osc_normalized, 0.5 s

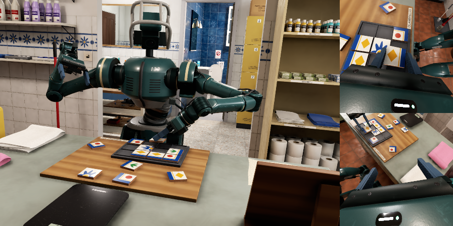R 302 -255 251, 57 54 -62, 80 -52 29, 110. L 400 166 65, 3 -76 -64, -100 2 -8, 54. Base. Camera 1425 441 413, -95 -22 -23, -23 97 5

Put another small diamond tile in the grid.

[0.000, 0.000, 0.000, 0.000, 0.000, 0.000, -1.00, -0.044, -0.181, -0.029, 0.009, -0.015, 0.032, 0.13, 0.000, 0.000, 0.000]
